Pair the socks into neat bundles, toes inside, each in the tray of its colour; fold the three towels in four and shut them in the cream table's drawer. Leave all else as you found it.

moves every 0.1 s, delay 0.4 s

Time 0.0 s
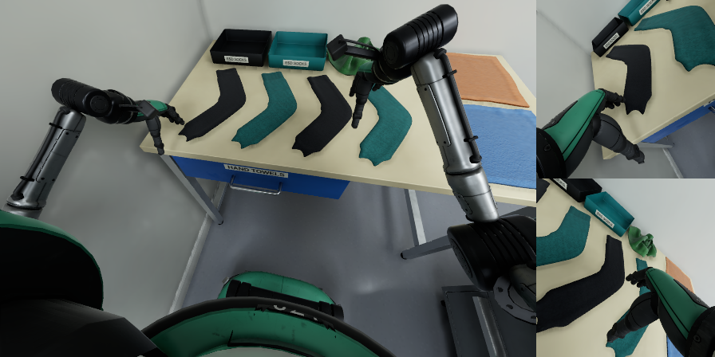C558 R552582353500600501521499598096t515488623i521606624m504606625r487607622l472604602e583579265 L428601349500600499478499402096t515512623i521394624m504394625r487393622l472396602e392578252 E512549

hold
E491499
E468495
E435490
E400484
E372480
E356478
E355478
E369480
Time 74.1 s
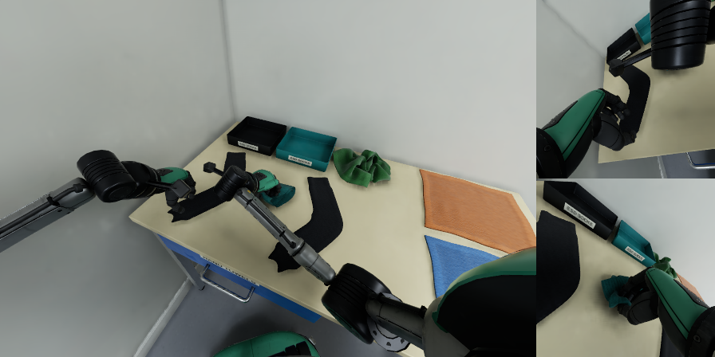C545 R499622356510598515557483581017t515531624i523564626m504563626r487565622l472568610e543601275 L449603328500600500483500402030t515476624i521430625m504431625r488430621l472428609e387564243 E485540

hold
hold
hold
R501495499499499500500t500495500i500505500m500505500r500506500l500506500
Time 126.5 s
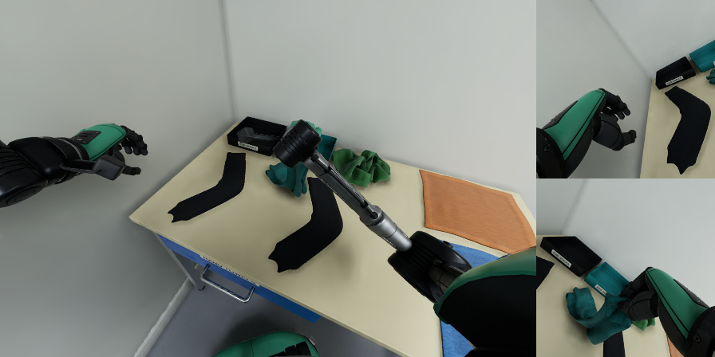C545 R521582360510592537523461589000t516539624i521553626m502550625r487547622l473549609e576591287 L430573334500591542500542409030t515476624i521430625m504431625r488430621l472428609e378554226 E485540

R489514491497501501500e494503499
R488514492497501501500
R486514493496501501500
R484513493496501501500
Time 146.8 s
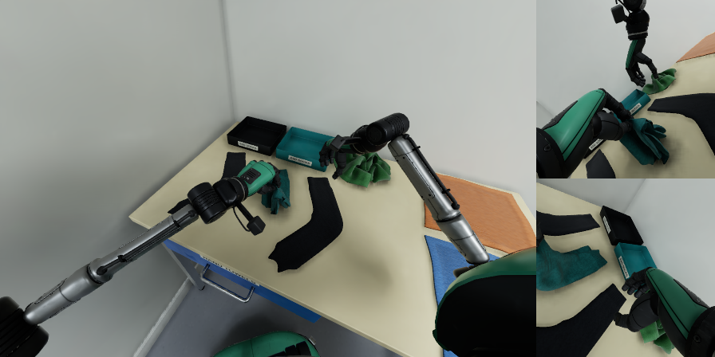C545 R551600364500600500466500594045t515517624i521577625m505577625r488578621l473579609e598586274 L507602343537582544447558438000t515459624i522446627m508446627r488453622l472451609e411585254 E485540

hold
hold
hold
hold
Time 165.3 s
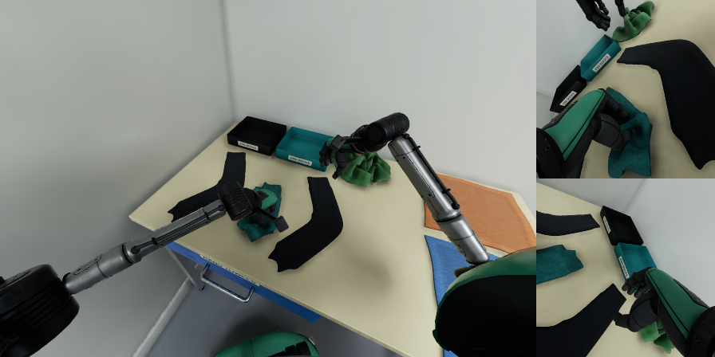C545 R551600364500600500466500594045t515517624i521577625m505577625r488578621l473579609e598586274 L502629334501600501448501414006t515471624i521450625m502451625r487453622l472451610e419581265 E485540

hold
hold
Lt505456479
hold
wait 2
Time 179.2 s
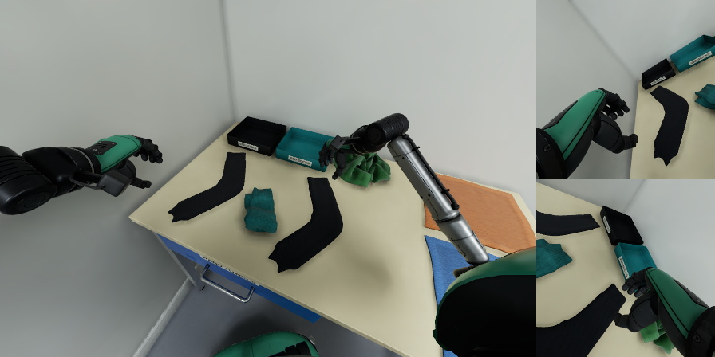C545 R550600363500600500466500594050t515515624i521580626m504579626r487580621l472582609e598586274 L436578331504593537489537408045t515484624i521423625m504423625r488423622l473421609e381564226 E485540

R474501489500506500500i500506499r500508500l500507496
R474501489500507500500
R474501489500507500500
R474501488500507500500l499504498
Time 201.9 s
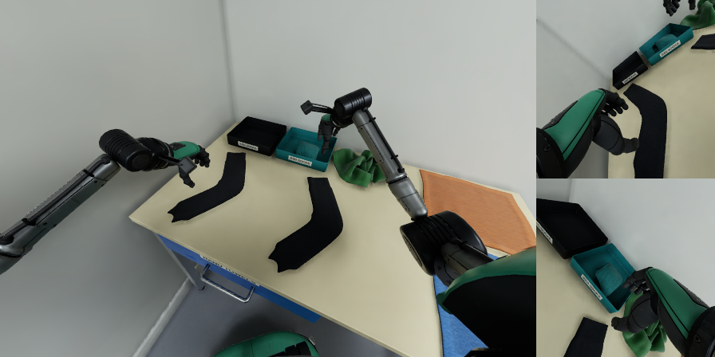C545 R550595392500600506509494599062t515508625i521585626m504585625r488585622l473588610e581582294 L454599352504599514469515406059t515490624i521416625m504416625r488415622l473413609e399574254 E485540

L519523522497504502500
L514525516497504502500
L507527509
L503527503499501500500e508503502
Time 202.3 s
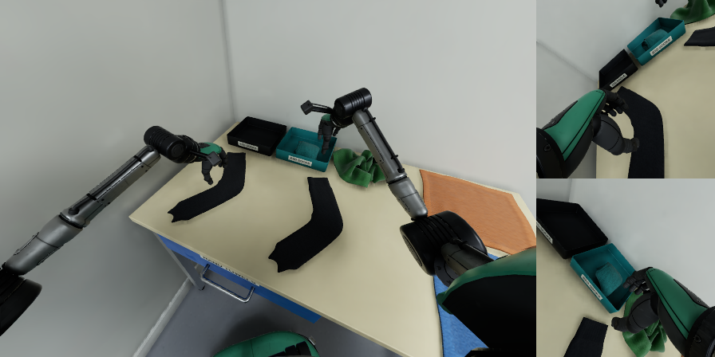C545 R550595392500600506509494599062t515508625i521585626m504585625r488585622l473588610e581582294 L464608363503600507463507408059t515490624i521416625m504416625r488415622l473413609e412573266 E485540

L499523500
L499516500
L500509500
hold
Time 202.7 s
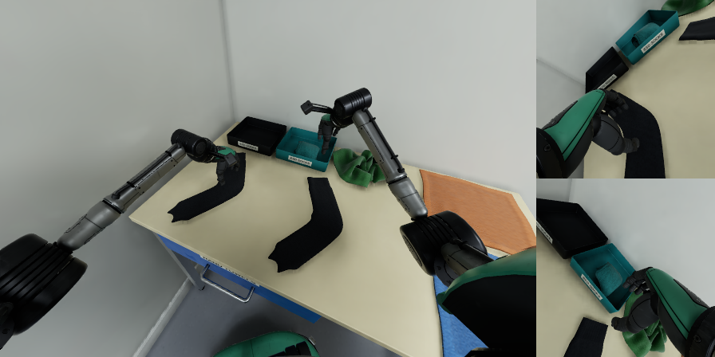C545 R550595392500600506509494599062t515508625i521585626m504585625r488585622l473588610e581582294 L470618370500600502458502409059t515490624i521416625m504416625r488415622l473413609e422572273 E485540

hold
hold
L499504500
L500508500
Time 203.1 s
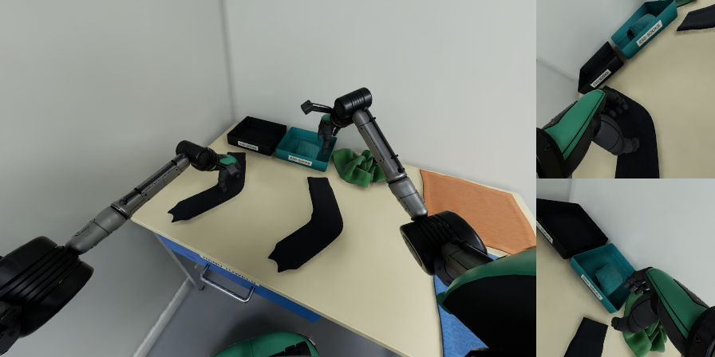C545 R550595391500600506509494599062t515508625i521585626m504585625r488585622l473588610e581582294 L470626370501600501458502409059t515490624i521416625m504416625r488415622l473413609e424574272 E485540

L500511499
L500510500
L500506500
hold
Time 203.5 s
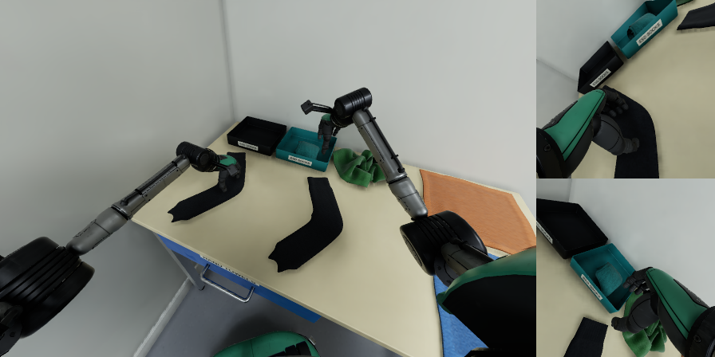C545 R550595392500600506509494599062t515508625i521585626m504585625r488585622l473588610e581582294 L470627370501600502458502409059t515490624i521416625m504416625r488415622l473413609e424574272 E485540

hold
L500500500
hold
hold
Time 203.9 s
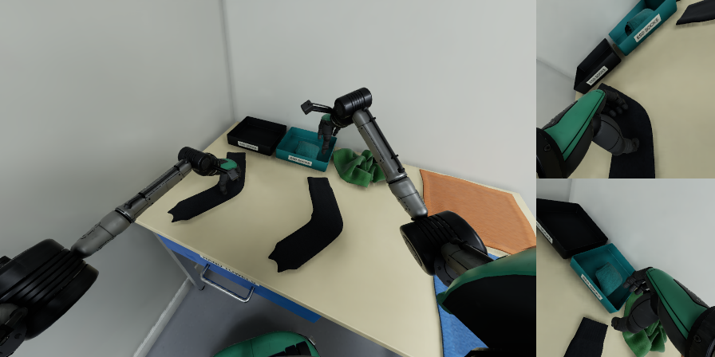C545 R550595392500600506509494599062t515508625i521585626m504585625r488585622l473588610e581582294 L470630370501600501458502409060t515491624i521416625m504416625r488415622l473413609e425575272 E485540

L500501499
hold
L500501500
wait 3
L502501499
L505501497
L510501495
L513501493
L516501492
L518501491t501500501
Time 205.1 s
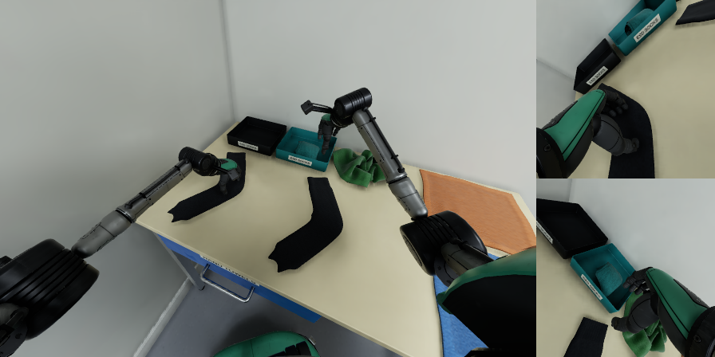C545 R550595392500600506509494599062t515508625i521585626m504585625r488585622l473588610e581582294 L470630370501600501458502409060t514491624i521416625m504416625r488415622l473413609e425575272 E485540

L519501491
L519501491t502500500
L519501491t502500500
L519501491t501498500i500502500m500501500r500505500l500504500
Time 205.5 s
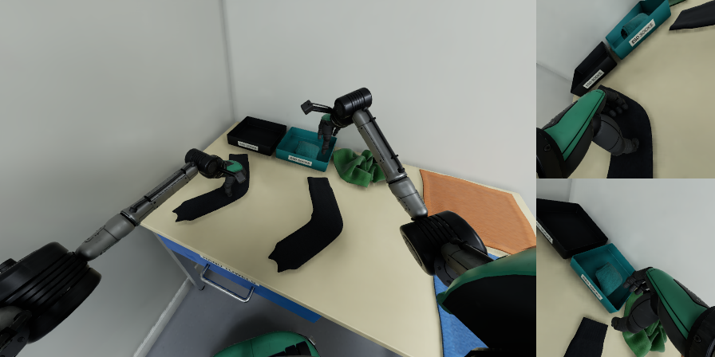C545 R550595392500600506509494599062t515508625i521585626m504585625r488585622l473588610e581582294 L475630368501600502458502409060t514491624i521416625m504416625r488415622l473413609e426576271 E485540

L519501491t501492500i500505500m500503500r500507500l500507500
L519501491t501491500i500506500m500504500
L519501491t501493500r500504500l500504500
L519501491i500503500m500504500r500505500l500504500
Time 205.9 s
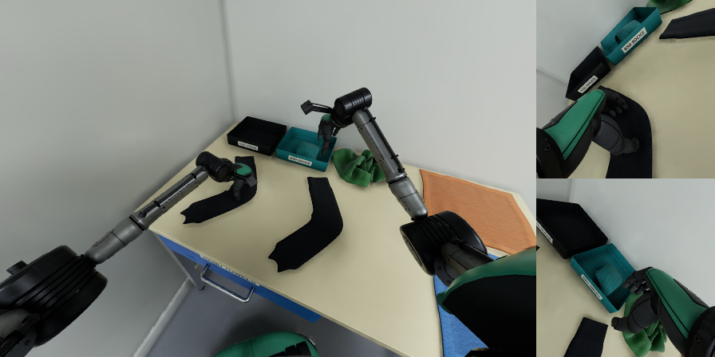C545 R550595392500600506509494599062t515508625i521585626m504585625r488585622l473588610e581582294 L483630364501600501458501409060t515491625i521416625m504416625r488415622l473413609e427578271 E485540

L519500491i500503500m500504500r500506500l500505500
L519500491m500504500l500505500
L519501491i500503500m500503500r500504500l500504500
L519501491m500502500r500503500l500503500
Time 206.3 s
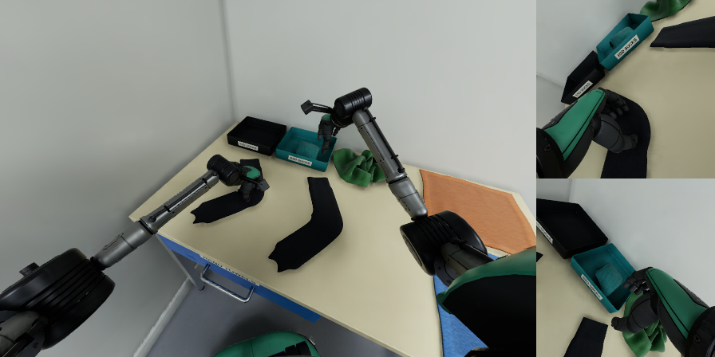C545 R550595392500600506509494599062t515508625i521585626m504585625r488585622l473588610e581582294 L490630361501600501458501409047t515483625i521421626m504420625r488422622l473421609e430579271 E485540

L519500491t500499500i500502500m500502500r500503500l500503500
L519500491m500502500e506501501
L517500492i500501500r500502500l500502500e506500501
L515500493501500500500t501499500i500502500m500502500l500502500
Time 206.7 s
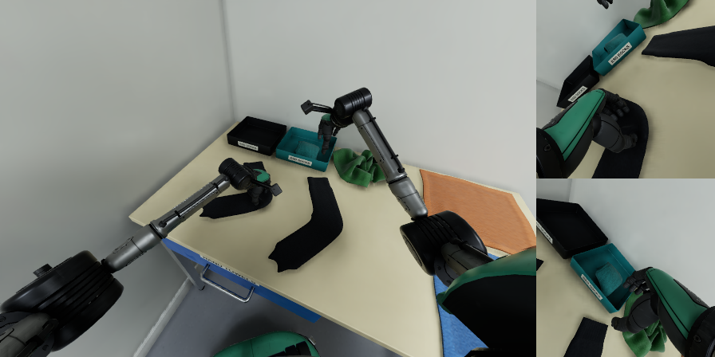C545 R550595392500600506509494599062t515508625i521585626m504585625r488585622l473588610e581582294 L498630357501600501458501409043t515482625i521424626m504424625r488428622l473426609e433581270 E485540

L511500494r500502500
L508500496t501499500
L504500498t501499500m500501500l500501500
Li500501500r500501500
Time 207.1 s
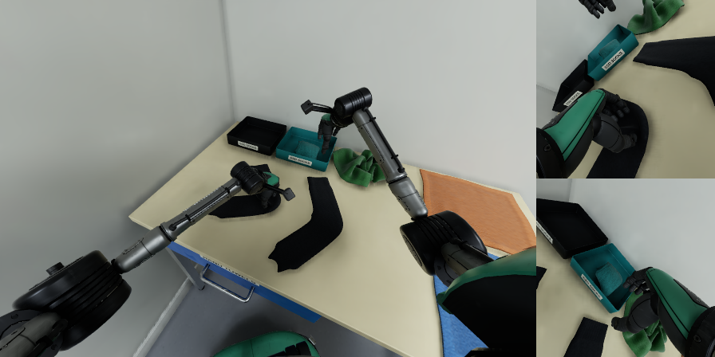C545 R550595391500600506509494599062t515508625i521585626m504585625r488585622l473588610e581582294 L505630354501600501458501409040t514482625i521426626m504427625r488431622l473429609e435581271 E485540

Lt501499500m500501500l500501500
Lr500501500l500501500
Lt501499500
L499501501t501500500i500499500m500499500r500499500l500499500
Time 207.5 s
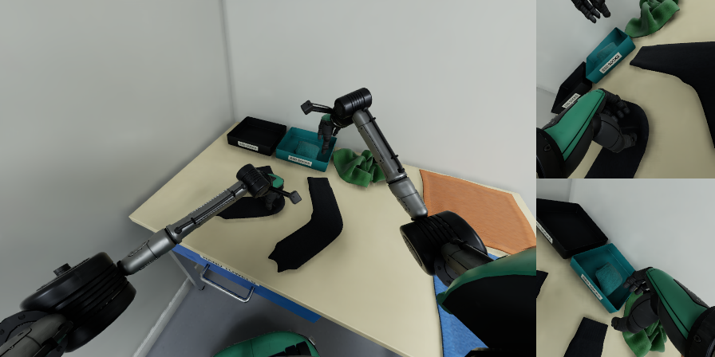C545 R550595392500600506509494599062t515508625i521585626m504585625r488585622l473588610e581582294 L508630353500600502458502409038t514481624i521427626m504428625r488433622l473431609e437582270 E485540

L498501501t500506500i500493500m500493500r500491501l500491501
L496500502t500511500i500487500m500486500r500484500l500482500
L493500503t500513500i500486500m500485500r500481500l500481499
L491500504t500512500m500490500r500487499
L490500504t500509500r500493499
L489500505
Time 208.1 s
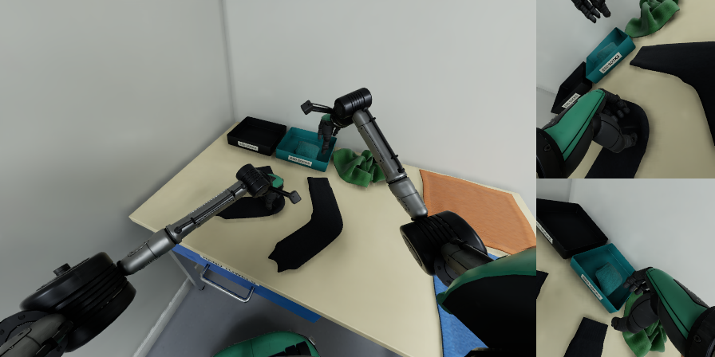C545 R550595392500600506509494599062t515508625i521585626m504585625r488585622l473588610e581582294 L507630353501600502458502409042t515482624i521424626m504425625r488429622l472426610e437582270 E485540

L489500505r500499500
L490500505
L490501505t500495500i500502500m500501500r500504500l500504500
L490501505t500487500i500505500m500503500r500506500l500505500
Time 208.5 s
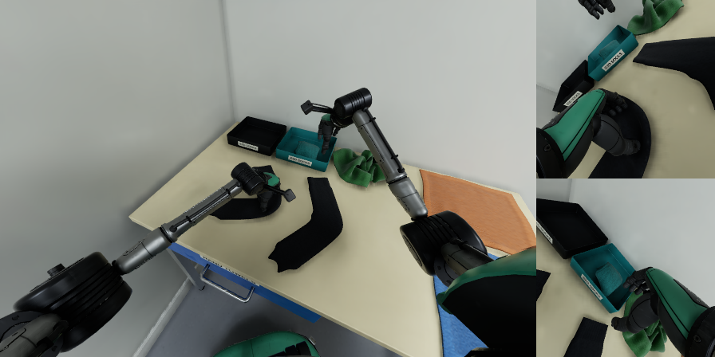C545 R550595392500600506509494599062t515508625i521585626m504585625r488585622l473588610e581582294 L504630354500600502458502409068t515495624i521413626m504413625r488413621l472410609e436582270 E485540

L489500505t501479499i500509500m500505500r500505500
L489501505t500482499i500509500m500506500r500504500l500503500
L489501505t500490499i500507500m500507500r500506500l500506500
L490500504i500506499m500508499r500509500l500509500
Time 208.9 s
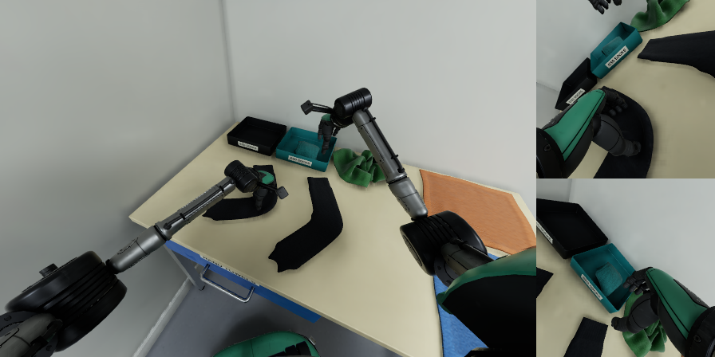C545 R550595392500600506509494599062t515508625i521585626m504585625r488585622l473588610e581582294 L500630356501600502458502409067t516496624i521413626m504413625r488414621l473413609e434581270 E485540

L491500504r500509500l500510500
L493500503t499501501i500503500m500505500r500508500l500507500
L495500502t499502500l500505500
L497500501r500503500
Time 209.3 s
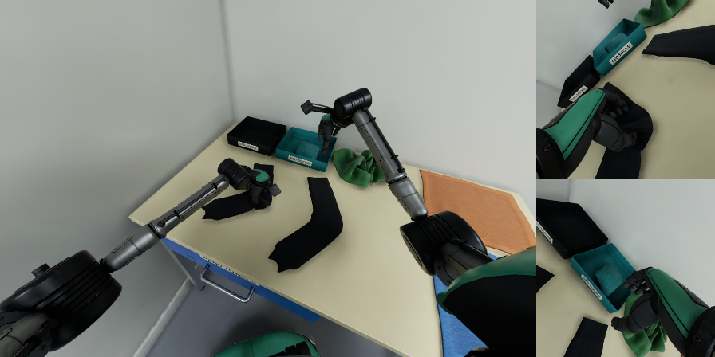C545 R550595392500600506509494599062t515508625i521585626m504585625r488585622l473588610e581582294 L496630358501600502458502409040t516477624i521423626m504420625r488421622l472419609e432580270 E485540

Lt500501500i500501500m500502500r500503500l500503500
hold
Lt500501501
L500500500r500501500l500501500
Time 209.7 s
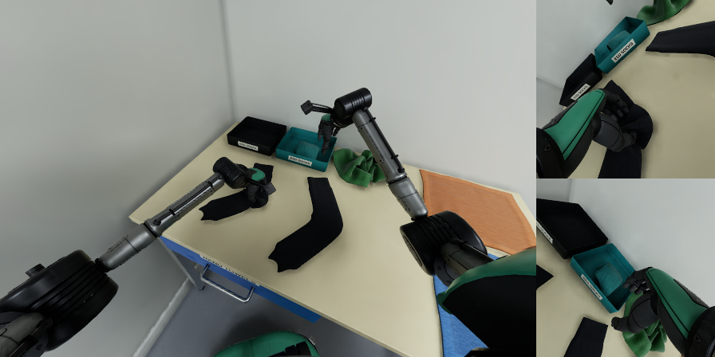C545 R550595392500600506509494599062t515508625i521585626m504585625r488585622l473588610e581582294 L493630359501600502458502409036t515477624i521427625m504426625r488430622l472428609e431580270 E485540

Rt500503500i500498500m500497500r500498500l500499500 L500499500m500501500
R497500500t500508500i500492500m500492500r500492500l500494500 L500495500m500500501r500499500l500499500
R494501501t500503500i500498500m500499500r500494500 L500489500t500502500i500499500m500499500r500495500l500495500
R488502502t501517498i499492499m500496499r500494500l499494499 L500482500t500502500i500498500m500497500r500493500l500493500
R484504503t500502500i500497500m500496500l499500499 L499479500500501500500r500494500l500494500
R477505503499501500500t500503500i500495500r500496500l500497500 L496479499500505500500
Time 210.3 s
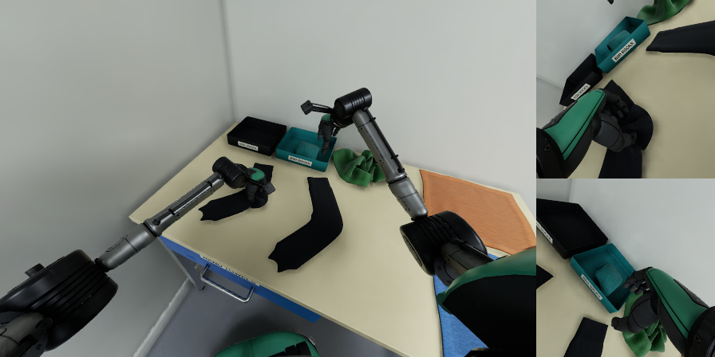C545 R550595392500600506509494599061t515509625i521585626m504585625r488585622l473588610e581582294 L493630360501600502458502409035t515478624i521427625m504428625r488433622l472431609e431580270 E485540

R473505504499503500500t499498500i500497500m500496500l500496500 L491482497500509500500
R468506504499503500500t500512498i500494499l500496500 L485486494499512500500
R467506504499503500500t502526494i500488498m501495499 L479488491499512500500
R465507503499503500500t500503500i500498500m500499500 L474489489500512500500e474493493
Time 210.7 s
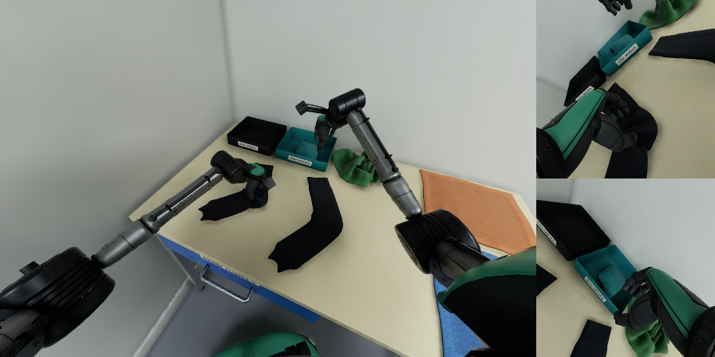C545 R546596392500600505509495599042t516521624i521577625m504579625r488578622l472580609e578582295 L493624360501600502457502410039t515480624i521426625m504426625r488427622l472425609e430579271 E485540

R465507503499503500500t499490502i500504501 L472491488500513500500
R466508503499503500500t499484503 L472494488500513500500
R467509502499503500500 L473497487499513500500
R469511502500503500500 L474499488499513500500
